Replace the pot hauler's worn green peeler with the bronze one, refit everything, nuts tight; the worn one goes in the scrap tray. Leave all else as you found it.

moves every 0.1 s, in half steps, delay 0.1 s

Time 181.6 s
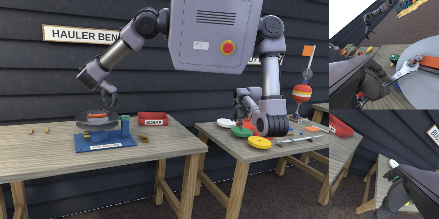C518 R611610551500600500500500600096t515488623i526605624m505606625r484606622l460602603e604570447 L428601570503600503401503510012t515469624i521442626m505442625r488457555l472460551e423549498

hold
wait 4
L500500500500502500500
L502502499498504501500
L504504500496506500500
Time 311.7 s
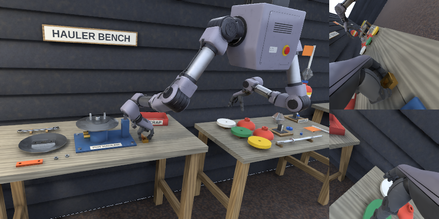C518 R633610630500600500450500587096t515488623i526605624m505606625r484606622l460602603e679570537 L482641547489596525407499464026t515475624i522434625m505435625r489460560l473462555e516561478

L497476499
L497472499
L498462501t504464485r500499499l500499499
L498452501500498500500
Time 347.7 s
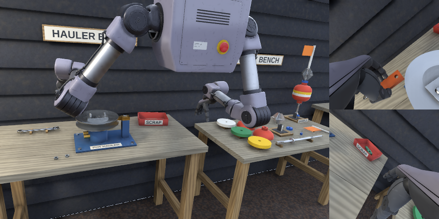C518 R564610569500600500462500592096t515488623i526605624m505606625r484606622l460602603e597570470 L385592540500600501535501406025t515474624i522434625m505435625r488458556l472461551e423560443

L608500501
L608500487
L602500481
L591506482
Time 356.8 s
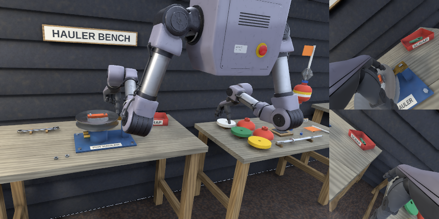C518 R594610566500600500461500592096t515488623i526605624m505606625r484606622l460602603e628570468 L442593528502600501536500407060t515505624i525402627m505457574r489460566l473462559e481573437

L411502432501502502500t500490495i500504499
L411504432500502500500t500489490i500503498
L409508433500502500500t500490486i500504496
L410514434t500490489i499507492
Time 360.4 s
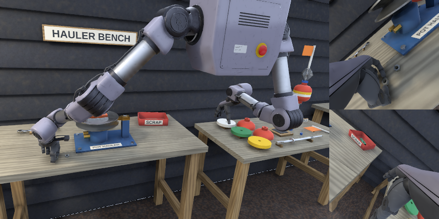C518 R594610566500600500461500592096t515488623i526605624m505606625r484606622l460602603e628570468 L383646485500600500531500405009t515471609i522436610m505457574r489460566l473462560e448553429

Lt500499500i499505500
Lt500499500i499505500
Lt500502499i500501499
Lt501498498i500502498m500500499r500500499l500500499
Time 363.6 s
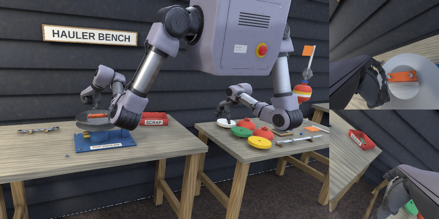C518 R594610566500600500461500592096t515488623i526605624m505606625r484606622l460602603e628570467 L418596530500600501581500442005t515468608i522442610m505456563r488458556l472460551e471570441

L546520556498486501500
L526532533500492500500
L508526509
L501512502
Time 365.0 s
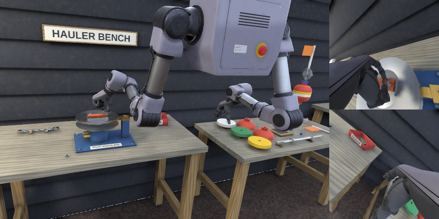C518 R594610566500600500461500592096t515488623i526605624m505606625r484606622l460602603e628570468 L426603540500600500586500449005t515468608i522442610m505456563r488458556l472460551e488575460

L500508500
L500508500
L500506500500502500500
L500504500500510500500
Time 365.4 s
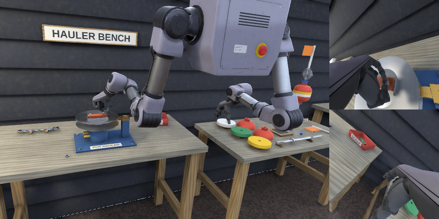C518 R594610566500600500461500592096t515488623i526605624m505606625r484606622l460602603e628570468 L426605540500600500586501450005t515469608i522442610m505456563r488458556l472460551e489575460

L500502500500520500500
L498502501500530500500
L498502501499538498500
L498500501499540498500
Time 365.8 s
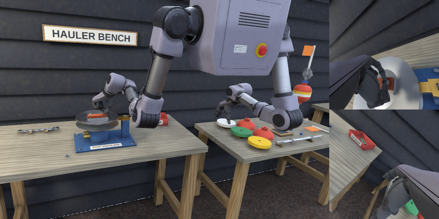C518 R594610566500600500461500592096t515488623i526605624m505606625r484606622l460602603e628570468 L426606540500600500579501439005t515469608i522442609m505456563r488458556l472460551e487575457

L500500500500538500500
L500500500500524500500
L500502500500510500500
hold
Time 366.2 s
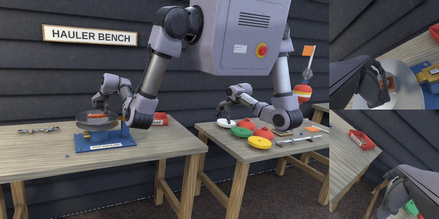C518 R594610566500600500461500592096t515488623i526605624m505606625r484606622l460602603e628570468 L426606541500600500562500422005t515469608i522442609m505456563r488458556l472460551e481574453

hold
Lt501494498i499506497
Lt500498499i500502499
Lt500501500i500499500
hold
L500500500t500501500i500499500
Lt500501500i500499500
Lt500503500i500497500
Lt500504500i500496500
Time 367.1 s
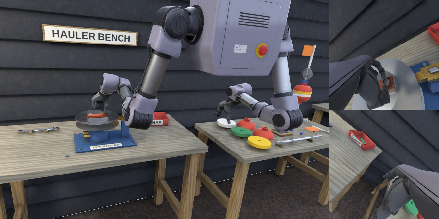C518 R594610566500600500461500592096t515488623i526605624m505606625r484606622l460602603e628570468 L426606540500600500561500421007t515470608i522440609m505456563r488458556l472460551e481574453

Lt500502500i500496500m500501502r500501502l500501502
Lt501500500m500501506r500501505l500501504
Lt500499500m500501508r500501505l500501505
Lt500499500m500500506r500501506l500501505
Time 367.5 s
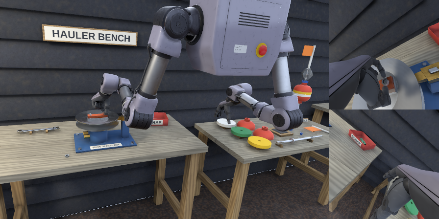C518 R594610566500600500461500592096t515488623i526605624m505606625r484606622l460602603e628570468 L426606541500600500561500421012t515473608i522436609m505457565r488459558l473461553e481574453

Lm500500505r500501505l500501504
hold
Lm500500503
Lr500500501
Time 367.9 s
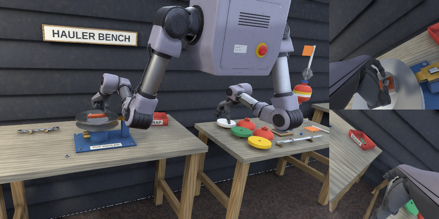C518 R594610566500600500461500592096t515488623i526605624m505606625r484606622l460602603e628570468 L426606541500600500561500421011t515472608i522435609m505457572r489460565l473462559e481574453

L502504499
L501508494
L494508480
L489502469
L508500487
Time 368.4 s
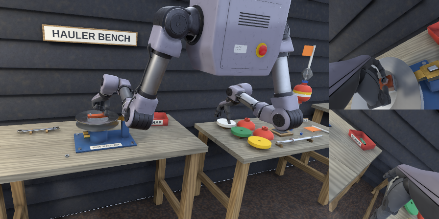C518 R594610566500600500461500592096t515488623i526605624m505606625r484606622l460602603e628570468 L426607539500600500561500421011t515472608i522435609m505457574r489460566l473462559e481574451

L533500522
L528500546
L509502547
L474500512
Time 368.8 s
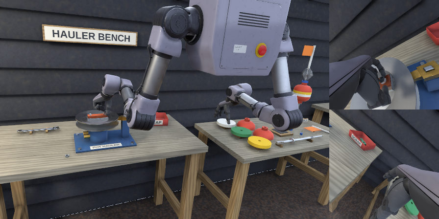C518 R594610566500600500461500592096t515488623i526605624m505606625r484606622l460602603e628570468 L429607541500600500562500421011t515472608i523434610m505457574r489460566l473462559e484574453

L457498478
L471500455
L493498457t497497499
L527500487
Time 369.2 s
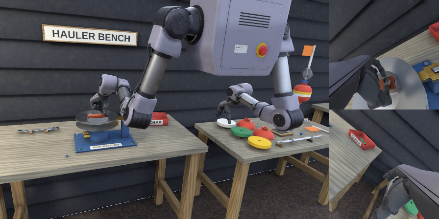C518 R594610566500600500461500592096t515488623i526605624m505606625r484606622l460602603e628570468 L423607539500600500562500421012t516473608i523435609m505457574r489460566l473462559e479573451

L543502522
L528500546t501500500
L505502544
L472500511
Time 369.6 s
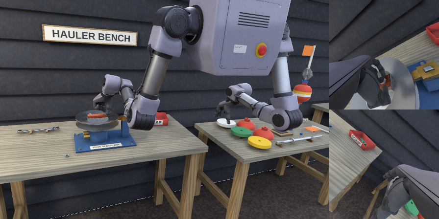C518 R593610566500600500461500592096t515488623i526605624m505606625r484606622l460602603e628570468 L428607540500600500562500421012t515472608i523433610m505457574r489460566l473462559e484574453

L457498478
L471498455t498499500
L492498455t496497499
L527500487
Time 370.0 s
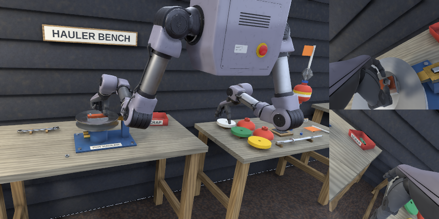C518 R594610566500600500461500592096t515488623i526605624m505606625r484606622l460602603e628570468 L423607539500600500562500421012t516473608i523435609m505457574r489460566l473462559e479573451

L545502521
L528500546
L505502544
L472500511
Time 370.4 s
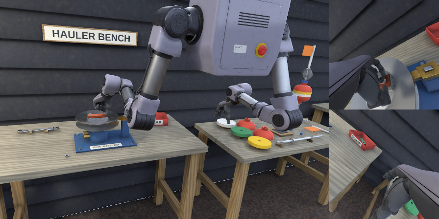C518 R594610566500600500461500592096t515488623i526605624m505606625r484606622l460602603e628570468 L429607541500600500562500421011t515472608i523434610m505457574r489460566l473462559e484574453

L457498478t501500500
L471500455
L493498457t498496499
L527500487t499499500
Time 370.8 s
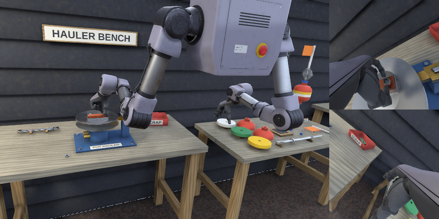C518 R594610566500600500461500592096t515488623i526605624m505606625r484606622l460602603e628570468 L423607539500600500562500421012t516473608i523435609m505457574r489460566l473462559e479573451

L544502519
L529500545
L506502546
L473500513
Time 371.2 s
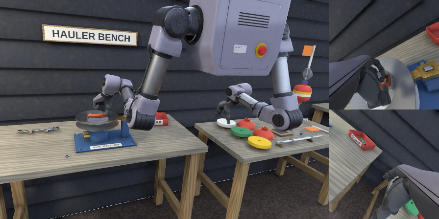C518 R593610566500600500461500592096t515488623i526605624m505606625r484606622l460602603e628570468 L428607540500600500562500421012t515472608i523433610m505457574r489460566l473462559e484574453

L455498479
L471500455
L492498455
L526500485
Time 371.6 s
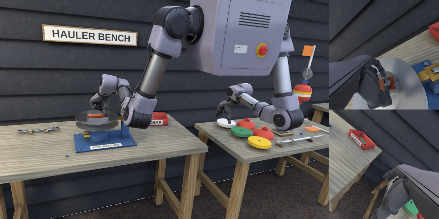C518 R594610566500600500461500592096t515488623i526605624m505606625r484606622l460602603e628570468 L424607541500600500562500421013t516474609i523435609m505457574r489460566l473462559e479573451

L544502519
L528500546
L506502546
L473500513
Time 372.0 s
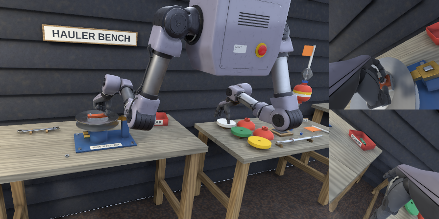C518 R594610566500600500461500592096t515488623i526605624m505606625r484606622l460602603e628570468 L429607541500600500562500421012t515472608i523434610m505457574r489460566l473462559e484574453

L457498478
L471498455
L493498457t497496499
L527500487t500498500
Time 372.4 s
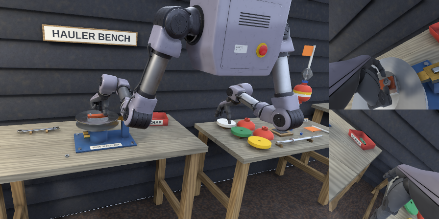C518 R594610566500600500461500592096t515488623i526605624m505606625r484606622l460602603e628570468 L423607539500600500562500421012t516473609i523435609m505457574r489460566l473462559e479573451

L544502519
L527500545t500501500
L505502544
L473500513
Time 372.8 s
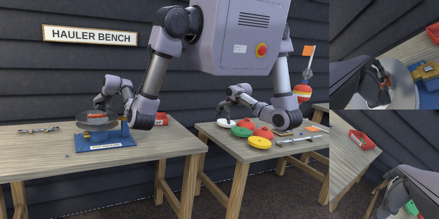C518 R594610566500600500461500592096t515488623i526605624m505606625r484606622l460602603e628570468 L429607541500600500562500421011t515472608i523434610m505457574r489460566l473462559e484574453

L457500478
L471500455t499498500
L492498455t497497499
L526500488
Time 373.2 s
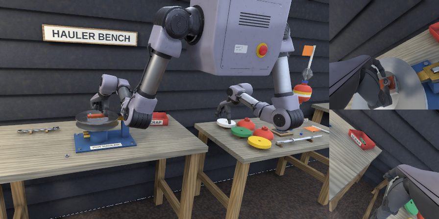C518 R595610566500600500461500592096t515488623i526605624m505606625r484606622l460602603e628570468 L424607541500600500562500421013t517474609i523435609m505457574r489460566l473462559e479573451

L544502519
L528500544
L507502543
L471500514
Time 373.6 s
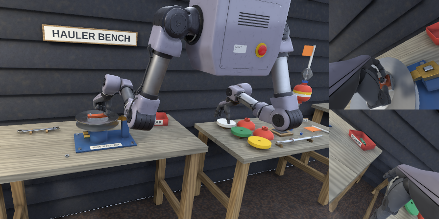C518 R594610566500600500461500592096t515488623i526605624m505606625r484606622l460602603e628570468 L428607540500600500562500421012t515472608i523433610m505457574r489460566l473462559e484574453

L455498479
L471498455t499499500
L493498457
L527500487
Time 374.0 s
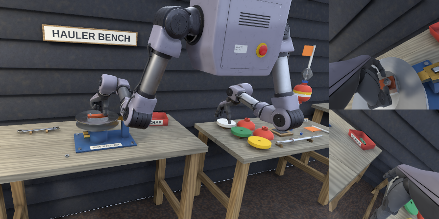C518 R594610566500600500461500592096t515488623i526605624m505606625r484606622l460602603e628570468 L423607539500600500562500421012t516473608i523435609m505457574r489460566l473462559e479573451

L544502519
L527500545
L505502544
L473500513
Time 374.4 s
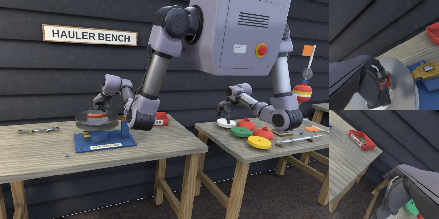C518 R594610566500600500461500592096t515488623i526605624m505606625r484606622l460602603e628570468 L428607540500600500562500421012t515472608i523433610m505457574r489460566l473462559e484574453

L458498482
L478500474
L503498486t497496499
L518500498
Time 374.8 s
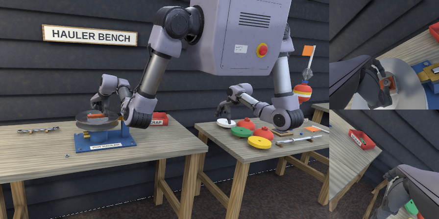C518 R594610566500600500461500592096t515488623i526605624m505606625r484606622l460602603e628570468 L424607540500600500562500421012t516474609i523435609m505457574r489460566l473462559e480573453

Lt500499500
hold
Lt500501500
hold
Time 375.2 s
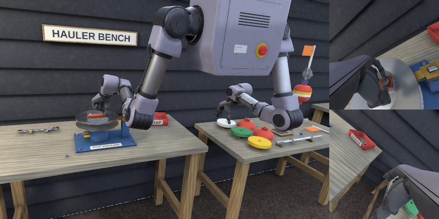C518 R594610566500600500461500592096t515488623i526605624m505606625r484606622l460602603e628570468 L426607540500600500561500421010t515471608i523435609m505457574r489460566l473462559e482574452

hold
hold
hold
hold
L492500481
